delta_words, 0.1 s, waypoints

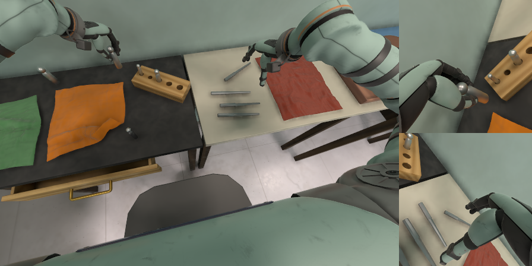R 175 350 346, 0 100 0, -37 0 93, 81, tips 13 -10 103, 18 89 104, 3 90 105. L -257 364 407, -1 100 0, -37 0 -93, 13, tips 13 -27 105, 20 -53 105, 5 -51 106. Base. Camera 1295, 4 93 38, 100 -4 0

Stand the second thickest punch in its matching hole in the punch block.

R right 1t500500500i500500500m500500500 L right 146 down 3 near 15 tipnear 1 tipright 1 close 12t501486496i499507498m500507497 B500500500
